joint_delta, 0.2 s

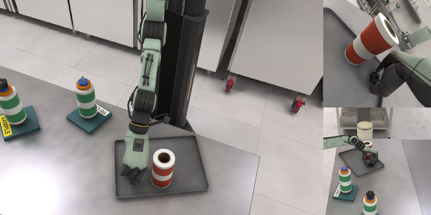R joints -33 21 70 -8 -52 -11, 638 337 29, 18 -19 -96, 74 67 0, 30, tips 20 22 148, 20 89 150, 8 52 90, -13 48 80. Torso joints 842. Camera 1019 675 917, -57 -37 -73, -60 80 7

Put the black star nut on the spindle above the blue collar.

R500499499500502500499t500501500i500500500m500501499r500500500
